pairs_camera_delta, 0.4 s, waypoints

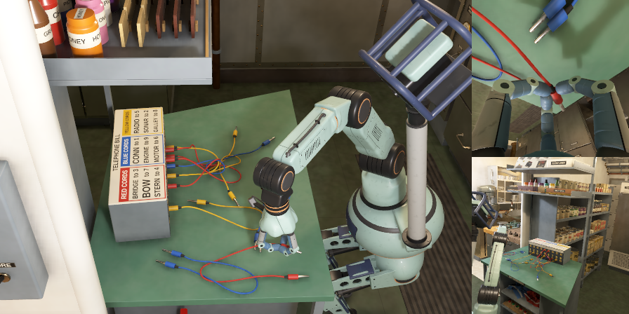R 117 239 1352, 12 78 62, 97 -23 11, 6, tips 0 -7 130, 12 11 132, -10 -1 130. Base. Camera 1112, 2 -76 -65

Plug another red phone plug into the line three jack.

position x=-42 y=-68 z=+6 rotation rx=-0.7 ry=+28.6 rz=+24.5 grip=-6 thumb thumb_x=+0 thumb_y=+10 thumb_z=-7 index index_x=-18 index_y=-14 index_z=-15 middle middle_x=+15 middle_y=-3 middle_z=-11 | base forward=+0 left=+0 turn_left=+0.0
